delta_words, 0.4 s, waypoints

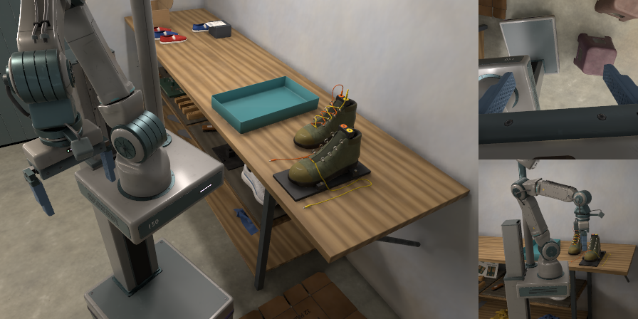R -271 457 468, 0 100 0, -67 0 -74, 110. Base. Camera 820, 2 62 78, 100 -4 0

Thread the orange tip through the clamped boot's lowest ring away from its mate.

R right 0 B500500608
